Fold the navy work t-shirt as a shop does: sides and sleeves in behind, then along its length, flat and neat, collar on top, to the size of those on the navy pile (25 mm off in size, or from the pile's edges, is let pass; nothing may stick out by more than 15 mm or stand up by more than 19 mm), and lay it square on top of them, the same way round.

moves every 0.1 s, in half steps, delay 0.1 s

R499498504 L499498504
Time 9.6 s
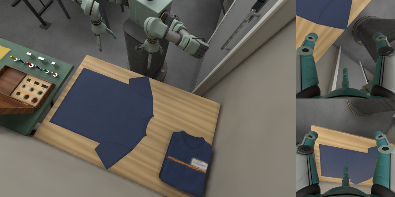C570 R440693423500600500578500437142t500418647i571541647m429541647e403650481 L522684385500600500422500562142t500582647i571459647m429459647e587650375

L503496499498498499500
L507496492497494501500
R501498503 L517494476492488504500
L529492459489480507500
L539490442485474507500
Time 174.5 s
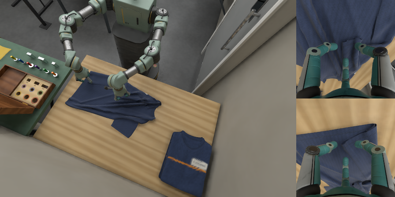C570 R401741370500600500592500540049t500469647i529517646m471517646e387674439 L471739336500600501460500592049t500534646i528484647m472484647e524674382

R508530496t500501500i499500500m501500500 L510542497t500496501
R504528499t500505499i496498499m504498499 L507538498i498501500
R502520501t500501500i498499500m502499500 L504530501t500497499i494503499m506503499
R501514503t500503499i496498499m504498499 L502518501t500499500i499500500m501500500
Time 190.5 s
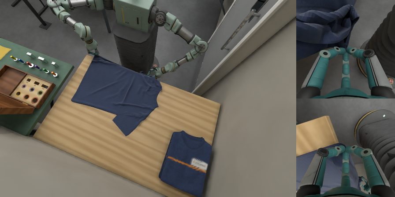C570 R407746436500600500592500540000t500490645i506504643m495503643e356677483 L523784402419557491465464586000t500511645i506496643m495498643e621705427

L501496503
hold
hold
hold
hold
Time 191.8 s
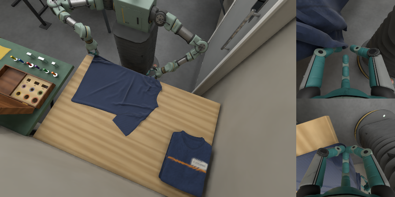C570 R407746436500600500592500540000t500490645i506504643m495503643e356677483 L523784402419557491465464586031t500524647i520488646m480488646e621705427

hold
Lt500507500i506497500m494497500
Lt500515500i513493500m487493500
Li512493500
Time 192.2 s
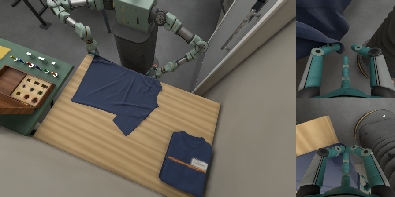C570 R407746436500600500592500540000t500490645i506504643m495503643e356677483 L523784402419557491465464586045t500532647i526485647m474485647e621705427

Lm491495500
hold
hold
Li501499500m499499500
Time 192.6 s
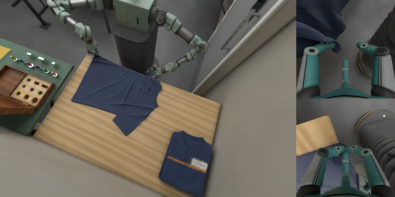C570 R407746436500600500592500540000t500490645i506504643m495503643e356677483 L523784402419557491465464586064t500541647i535480647m465480647e621705427

L504500501499498502500
L505504504499496504500t500502500i502499500m498499500
L509508505500494506500
L511510506499492510500t500503500i503498500m497498500
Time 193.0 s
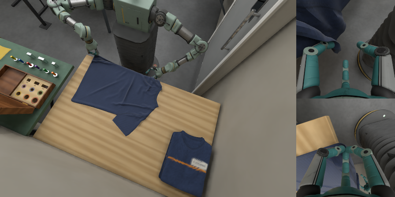C570 R407746436500600500592500540000t500490645i506504643m495503643e356677483 L523784402418556490464464586066t500541647i535479647m464479647e622706429

L513510506500490513500
L520512505498488512500t500502500i502499500
L523514506500486513500t500503500i503499500m498499500
L528516504499484515500i502499500
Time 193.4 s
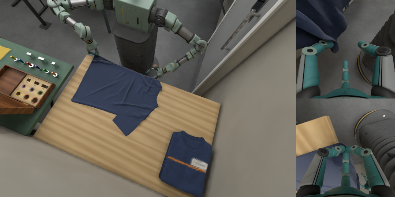C570 R407746436500600500592500540000t500490645i506504643m495503643e356677483 L525786402415551485462461584072t500544647i538478647m462478647e624714440

L528518505499482515500t500503500i503498500m497498500
L530518504497482514500m498499500
L526516505497482514500t500504500i503498500m496498500
L526518505499482515500t500502500i502499500m498499500
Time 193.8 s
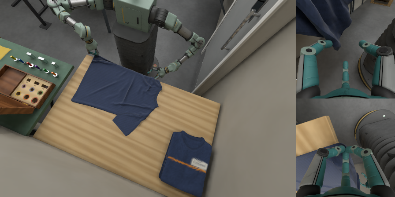C570 R407746436500600500592500540000t500490645i506504643m495503643e356677483 L530789403413544477458459580077t500547647i540476647m460477646e624726458

L524518504499484515500t500504500i504498500m496498500e459582613
L526518505499484515500t500502500i502499500m498499500e446584613
L523516506497484514500t500504500i503498500m497498500e438582605
L523516508498486512500t500502500e434572591
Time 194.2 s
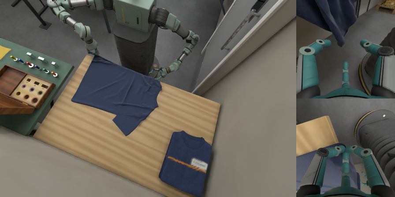C570 R407746436500600500592500540000t500490645i506504643m495503643e356677483 L535793403412535467453455576085t500551647i544475647m456475647e616739477

L517512506499488510500t500502500i502499500m498499500e440558568
L511508504500492506500e452542547
L506502502e470524526
hold
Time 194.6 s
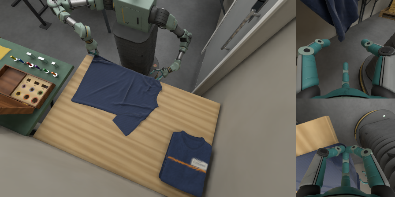C570 R407746436500600500592500540000t500490645i506504643m495503643e356677483 L537794403413531462452453574088t500552647i545474647m455474647e608747487

hold
hold
hold
hold
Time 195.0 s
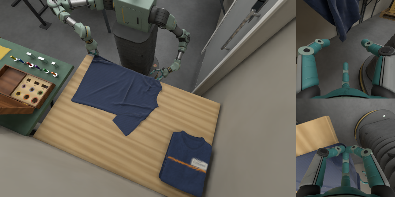C570 R407746436500600500592500540000t500490645i506504643m495503643e356677483 L537794403413531462451453574089t500552647i545474647m455474646e607747487

hold
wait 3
L499502502502500501500
L496504499504498501500t500497500i498501500m502501500
L492512497505498504500t500496500i495503500m505503500
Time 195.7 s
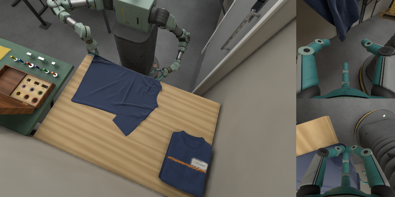C570 R407746436500600500592500540000t500490645i506504643m495503643e356677483 L537795403413531462451452573089t500552647i545474647m455474646e607748487

L487516494507496505500t500497500i497502500m503502500
L484522492509496505500t500499500i499501500m501501500
L482526490511496504500t500495500i495503500m505503500
L481530489513496505500t500497500i497502500m503502500
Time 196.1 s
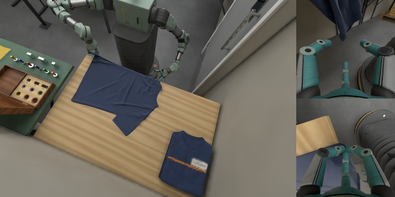C570 R407746436500600500592500540000t500490645i506504643m495503643e356677483 L534798402413531462451447570081t500549647i542476647m458476647e604750485

L481530489513496505500t500495500i496502500m504502500
L480528491513496506500t500495500i496502500m504502500
L484524492511496504500t500495500i496502500m504502500
L487516495t500495500i496502500m504502500
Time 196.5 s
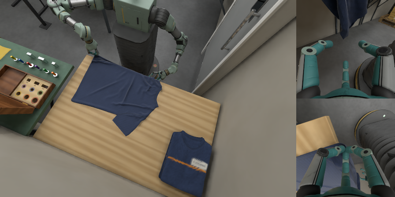C570 R407746436500600500592500540000t500490645i506504643m495503643e356677483 L531804400413531462451441564069t500542647i537479647m463479647e601754482

L492510497506498502500t500496499i496503499m504502499
L496504499t500498500i498501500m502501500
Lt500496499i495503499m505503499
Lt500500501i500500501m500500501
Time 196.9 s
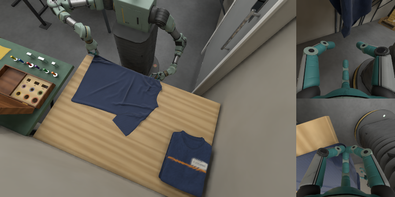C570 R407746436500600500592500540000t500490645i506504643m495503643e356677483 L530805399413531462451439562062t500539647i534481646m466480646e600755481

Lt500501500
hold
Lt500501500
L500496500
L499494497
L494490494t500499500i499500500m501500500
L489484490
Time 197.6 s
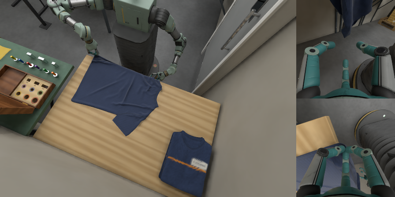C570 R407746436500600500592500540000t500490645i506504643m495503643e356677483 L530805399413531462451439562062t500539647i534481647m466480647e600755481

L484480486t500497499i496502499m504502499
L478476484t500498500i499501500m501501500
L475474481t500498499i497502499m503502499
L473474480t500495499i493504498m507504498
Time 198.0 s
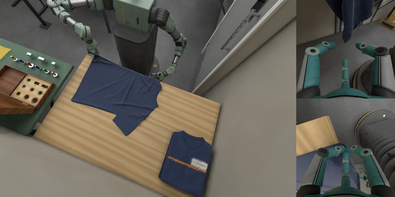C570 R407746436500600500592500540000t500490645i506504643m495503643e356677483 L526802396413531462451439562057t500537646i531482647m468482647e601755479

L474476483t500499500i498501500m502502500
L476480485t500495500i494504499m506504499
L479482488t500501501i503498501m497498501
L484486492
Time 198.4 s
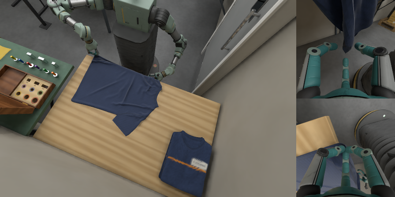C570 R407746436500600500592500540000t500490645i506504643m495503643e356677483 L522798393413531462451439562047t500533646i527485646m473485646e601755475

L489492496
hold
Lm499500500
hold
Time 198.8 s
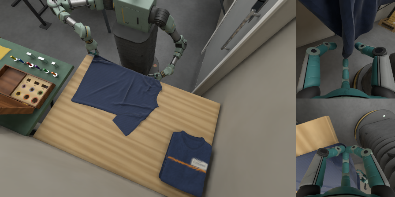C570 R407746436500600500592500540000t500490645i506504643m495503643e356677483 L521798393413531462451439562054t500535647i530482646m470483646e601755474

Lt500499500i499501500m501501500
Lt500495499i494503499m506503499
Lt500497500i497502500m503501500
Lt500497499i497502499m503502499
Lt500493499i492505498m508505498
Lt500499500i498501500m502501500
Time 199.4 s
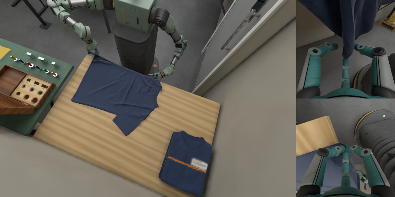C570 R407746436500600500592500540000t500490645i506504643m495503643e356677483 L521798393413531462451439562044t500530646i525485646m474485646e601755474

Lt500496499i495503499m505503499
Lt500501501i502499501m498499501
Lt500497499i497502499m503502499
Lt500499501i500500501m500500501
Lt500499500i498501500m502501500
Lt500495499i494504498m506504498
Lt500499500i499500500m500500501
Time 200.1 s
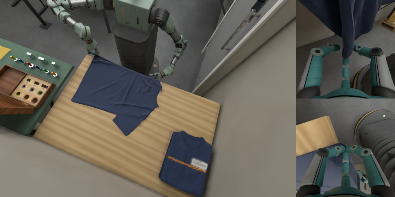C570 R407746436500600500592500540000t500490645i506504643m495503643e356677483 L521798393413531462451439562034t500526646i521488645m479488645e601755474

Lt500496499i495503499m505503499
Lt500498501i500500502m500500502
hold
Lt500502501i502499501m499499501
Lt500497499i495503498m505503498
Lt500498500i498501500m503501500
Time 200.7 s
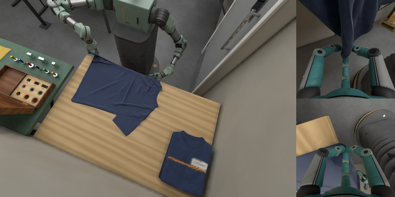C570 R407746436500600500592500540000t500490645i506504643m495503643e356677483 L521798393413531462451439562028t500523646i518489646m482489646e601755474

Lt500496501i497502501m503502501
Lt500497501i499501501m502501501
Lt500498500i500500501m499500500
Lt500495498i494503497m506504497
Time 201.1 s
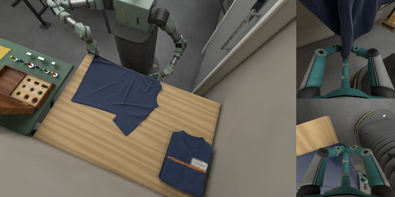C570 R407746436500600500592500540000t500490645i506504643m495503643e356677483 L521798393413531462451439562020t500519646i516491647m485491646e601755474

Lt500492497i489506495m511506495
Lt500490496i486508493m514508493
hold
Lt500495497i492504496m508504496
